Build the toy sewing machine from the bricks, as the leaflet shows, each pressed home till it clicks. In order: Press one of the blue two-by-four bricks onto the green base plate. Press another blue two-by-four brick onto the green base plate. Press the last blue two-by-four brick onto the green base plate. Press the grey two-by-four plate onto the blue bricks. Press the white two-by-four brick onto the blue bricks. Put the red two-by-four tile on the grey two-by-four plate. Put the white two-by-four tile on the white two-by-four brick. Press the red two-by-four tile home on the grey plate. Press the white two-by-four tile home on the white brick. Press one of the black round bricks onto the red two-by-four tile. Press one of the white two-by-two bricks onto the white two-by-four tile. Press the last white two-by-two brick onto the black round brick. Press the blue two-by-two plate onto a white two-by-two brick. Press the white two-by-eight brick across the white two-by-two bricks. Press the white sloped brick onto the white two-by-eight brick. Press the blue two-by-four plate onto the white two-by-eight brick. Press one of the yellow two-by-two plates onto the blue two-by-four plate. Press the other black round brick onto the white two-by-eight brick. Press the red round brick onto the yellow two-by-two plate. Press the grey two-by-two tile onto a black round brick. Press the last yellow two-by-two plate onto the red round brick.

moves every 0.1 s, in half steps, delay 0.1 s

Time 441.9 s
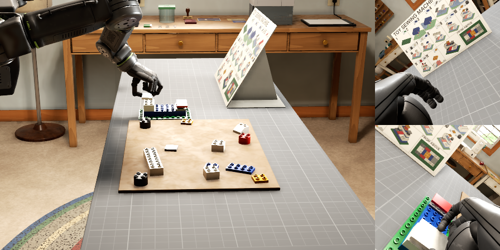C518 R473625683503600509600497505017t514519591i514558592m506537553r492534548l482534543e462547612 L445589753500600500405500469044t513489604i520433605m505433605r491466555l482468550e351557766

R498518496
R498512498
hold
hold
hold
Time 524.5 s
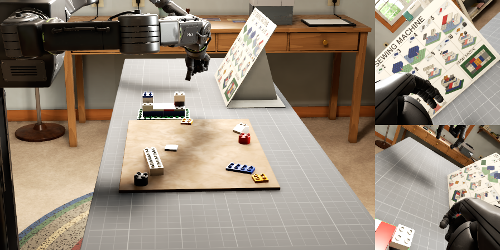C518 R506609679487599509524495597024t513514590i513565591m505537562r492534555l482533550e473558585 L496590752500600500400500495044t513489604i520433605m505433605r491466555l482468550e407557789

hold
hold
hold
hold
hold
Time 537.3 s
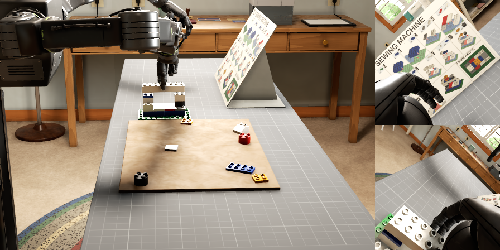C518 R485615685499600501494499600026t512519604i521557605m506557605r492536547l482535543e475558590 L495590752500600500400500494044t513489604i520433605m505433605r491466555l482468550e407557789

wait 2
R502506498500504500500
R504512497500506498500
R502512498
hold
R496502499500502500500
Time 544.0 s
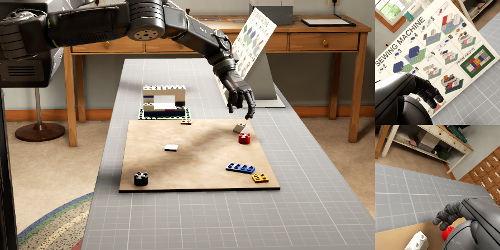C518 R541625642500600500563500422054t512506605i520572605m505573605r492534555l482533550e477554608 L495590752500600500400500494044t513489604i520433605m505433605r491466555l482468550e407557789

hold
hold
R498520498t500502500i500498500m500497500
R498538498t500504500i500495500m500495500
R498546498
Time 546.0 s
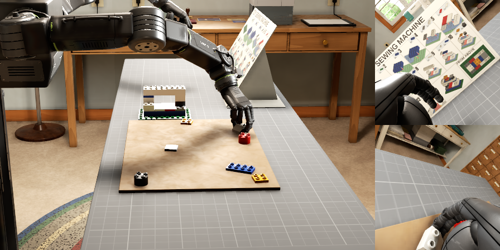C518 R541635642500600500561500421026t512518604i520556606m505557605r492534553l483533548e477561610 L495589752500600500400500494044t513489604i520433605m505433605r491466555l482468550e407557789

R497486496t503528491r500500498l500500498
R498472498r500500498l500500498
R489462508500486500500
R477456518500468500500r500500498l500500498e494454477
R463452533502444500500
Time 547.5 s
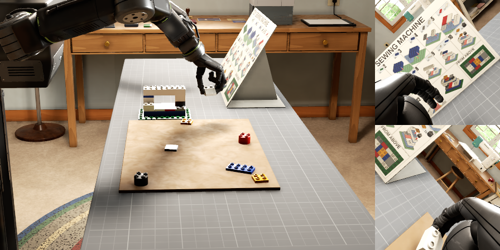C518 R518612665500600500592500539026t512518605i520556605m506556605r492535547l482535543e470539590 L495590752500600500400500494044t513489604i520433605m505433605r491466555l482468550e407557789

R446468552502414500500
R446472552502414500500
R446478552502414502500
R446490552502414502500
R448502552502414502500
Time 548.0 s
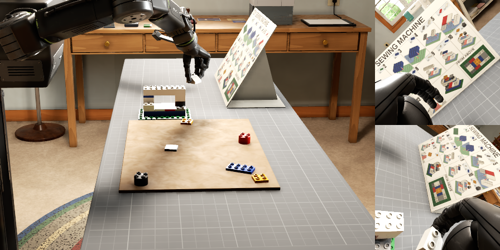C518 R506606676500600499550501587026t512517605i519556605m506556605r492535547l482535543e471541588 L495589752500600500400500494044t513489604i520433605m505433605r491466555l482468550e407557789

R450510549502418500500
R455514544502426500500
R463520533502444500500e517552528
R475524520500462502500e512540524
R485520509e507522515
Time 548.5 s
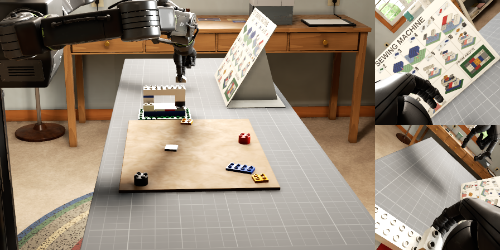C518 R497610685500600500502500600026t512517605i519556605m506556605r492535547l482535543e475553593 L495590752500600500400500494044t513489604i520433605m505433605r491466555l482468550e407557789

hold
R498502498502498500500
hold
hold
hold
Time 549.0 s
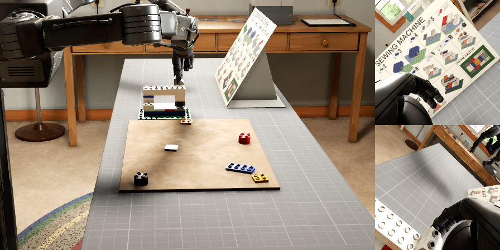C518 R497611686500600500498500600026t512517605i519556605m506556605r492535547l482535543e475555593 L495589752500600500400500494044t513489604i520433605m505433605r491466555l482468550e407557789

R501506496500502500500
R503512493500504500500
R503512493
R501508496t504529491i499486496m498488496r500501499
R497502496
R495500497
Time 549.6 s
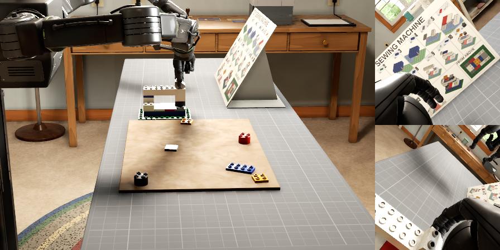C518 R497613685500600500500500600026t512518605i520556605m505556605r492536547l482535543e475556593 L495589752500600500400500494044t513489604i520433605m505433605r491466555l482468550e407557789

R497500496
R499500494
R501500496
R502502500
R500502502
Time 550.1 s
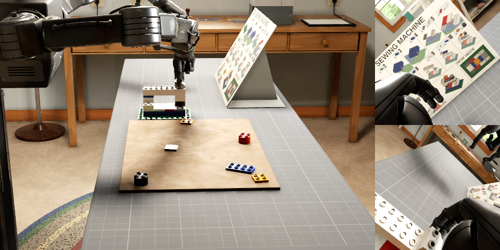C518 R497613685500600500500500600026t512518605i520556606m505557605r492536547l482535543e475556593 L495589752500600500400500494044t513489604i520433605m505433605r491466555l482468550e407557789

R499502504
R494502501
R494502499
R495504497
R499506496
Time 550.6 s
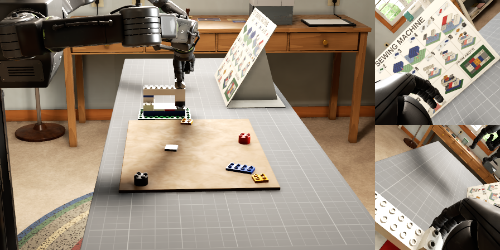C518 R497613685500600500500500600026t512518605i520556606m504556605r492536547l482535543e475556593 L495590752500600500400500494044t513489604i520433605m505433605r491466555l482468550e407557789

R499512496
R499516496
R499520496
R500518498
hold
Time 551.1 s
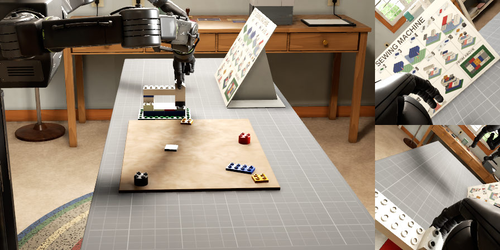C518 R497614685500600501500499600026t512518605i520556606m504556605r492536547l482535543e475557593 L495589752500600500400500494044t513489604i520433605m505433605r491466555l482468550e407557789

R497518496498500500500
Rt503528490i498485495m500488495
hold
hold
R499516496
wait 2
R497508496t502522494i498489497m500491497
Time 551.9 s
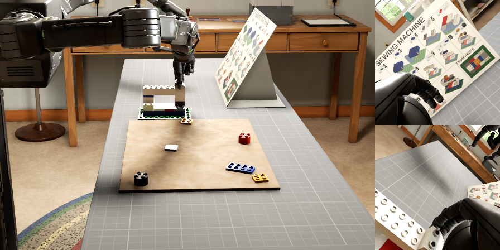C518 R497615686500600501501499600026t512517604i520555605m505556604r492536547l482535543e475557593 L495589752500600500400500494044t513489604i520433605m505433605r491466555l482468550e407557789

R497502496t501507499i499496499m500497499
R499498496t500499500i500501500m500501500
R499496496t500499500
R497496496t500498500i500501500m500501500
R497492496t500498500i500502500m500502500
R496484499t500495500i500507500m500506500r500499501l500499501
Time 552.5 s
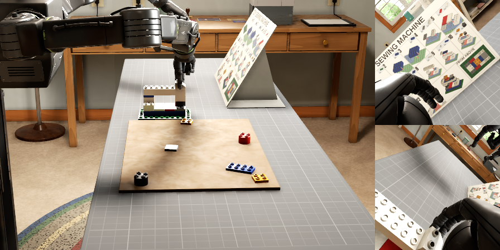C518 R498614685500600500500500600031t512515604i520558606m505558605r492536547l482535543e475557593 L495589752500600500400500494044t513489604i520433605m505433605r491466555l482468550e407557789

R498472498t500494500i500510500m500508501e498482502
R498456498t500497500i500508500r500499504l500498504
R498446498
R498458498t500501500m500502500r500499506l501499505
R498476498
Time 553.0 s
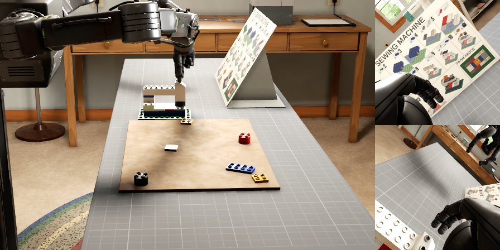C518 R497606685500600500500500600044t512510604i520567606m505566605r492535550l481533546e475552593 L495589752500600500400500494044t513489604i520433605m505433605r491466555l482468550e407557789

Rt500501500r500499504l501500503
hold
Rl500500501
Rr500500501
Rt500498501i499503501m500496498
Rt500491501i497510501m499482490
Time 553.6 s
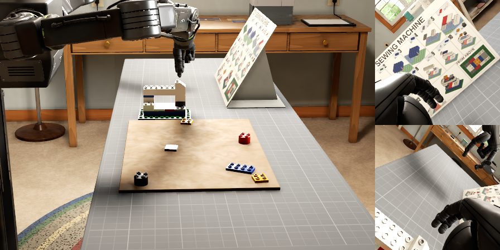C518 R497605685500600500500500600044t512511604i520568606m505566605r492534555l482533550e475552593 L495589752500600500400500494044t513489604i520433605m505433605r491466555l482468550e407557789

Rt500484500i495517499m499472474
Rt501482498i494518497m500475466
Rt501486498i495512497m501486471
hold
Rm500499491
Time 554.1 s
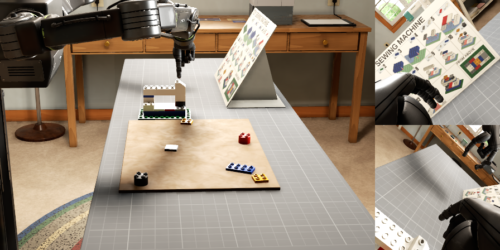C518 R497605685500600500500500600058t513491604i514588604m505537569r492534556l482533550e475552593 L495589752500600500400500494044t513489604i520433605m505433605r491466555l482468550e407557789

Rt500499500
hold
hold
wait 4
R503494481t500504501i500494501
R510490462500504500500t500509501i500486494
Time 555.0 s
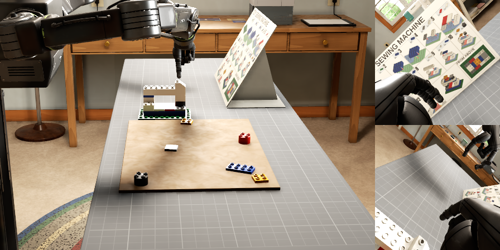C518 R498605685500600500500500600059t513490603i513587604m505536563r492534556l482533550e474552592 L495590752500600500400500494044t513489604i520433605m505433605r491466555l482468550e407557789

R520490430502506500500t500512496i500483488
R530494404502510500500t500511493i500487487e477502427
R536504380502512500500t500507494i500497494
R542512367500514500500t498501495i500498498
R543522363500514500500t502498491i500499499
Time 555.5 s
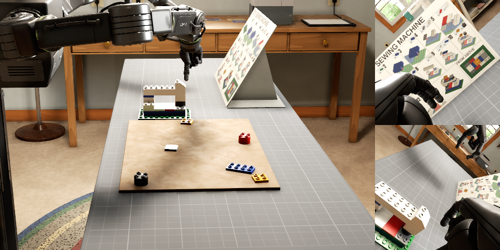C518 R504604664500600501508499600034t514507604i513570593m505536563r492534556l482533550e469554576 L495589752500600500400500494044t513489604i520433605m505433605r491466555l482468550e407557789

R545526360500514500500t499501489e458528420
R543528361500514500500e455524427
R543530361500512500500t500503495e457522436
R543532361500512500500t500500501i500498500
R543532361500514500500t500501499i500501500
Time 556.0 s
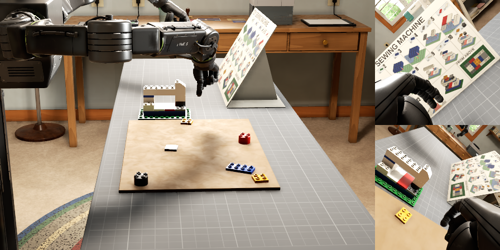C518 R515611634500600502517498598031t513508592i513568591m505536563r492534556l482533550e459560559 L495589752500600500400500494044t513489604i520433605m505433605r491466555l482468550e407557789

R543534361500514500500t500502498i500501500
R543534363500514500500i500501500
R543536363500514498500e478524475
R544538365500514498500e485522486
R544538365500514498500e493518493
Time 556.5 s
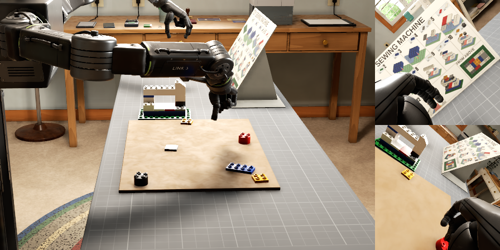C518 R525619604500600503528497596029t513511591i513569591m505536563r492534556l482533550e453566552 L495589752500600500400500494044t513489604i520433605m505433605r491466555l482468550e407557789

R542538367500514500500e503522504
R539540374500512500500e510528512
R535540386500512498500e519524519
R528538412e522524525
R520530440498506498500
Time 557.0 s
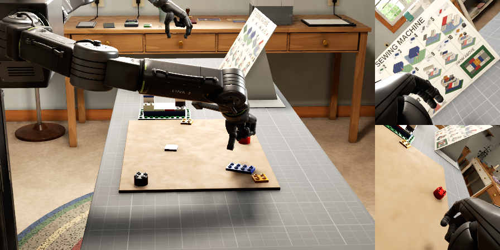C518 R533628578501600504536496593029t513511591i513569591m505536563r492534556l482533550e454571554 L495589752500600500400500494044t513489604i520433605m505433605r491466555l482468550e407557789

R511518470
hold
hold
hold
hold
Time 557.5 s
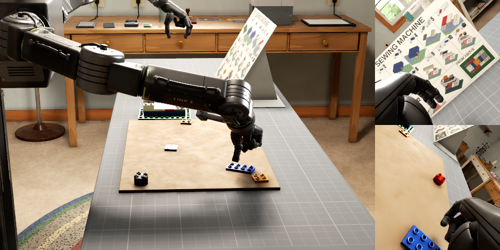C518 R535630574501600503537497593029t513511591i513569591m505536563r492534556l482533550e456573556 L495589752500600500400500494044t513489604i520433605m505433605r491466555l482468550e407557789

hold
hold
R496498503
hold
R496498503
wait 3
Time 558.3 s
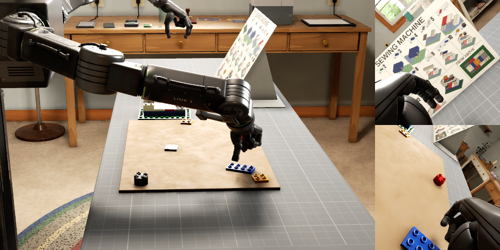C518 R535630574501600503537497593029t513511591i513569591m505536563r492534556l482533550e456573556 L495589752500600500400500494044t513489604i520433605m505433605r491466555l482468550e407557789

R500524500500502500500t501505500i501495500
R500546498502504500500
R500554498i500495500
R498540498t500503500i500495500
R498520500i500495500
Rt500502500i501495500
